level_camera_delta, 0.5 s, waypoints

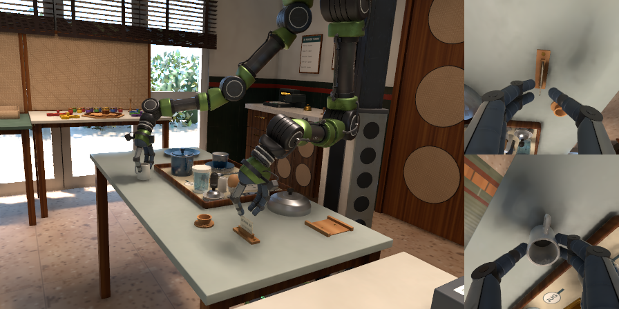R -338 393 1404, 0 100 0, 27 0 96, 40, tips 0 -28 145, 12 29 147, -12 29 147. L 60 365 926, -10 98 18, -86 0 -51, 21, tips 0 19 146, 12 -18 147, -12 -19 147. Base. Camera 448, 1 23 97, 100 -5 0

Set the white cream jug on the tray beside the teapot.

R545425490500516500486t500506498i500494499m500495499 L500500500500500500499t500500500i500500500m500500500 B499500500
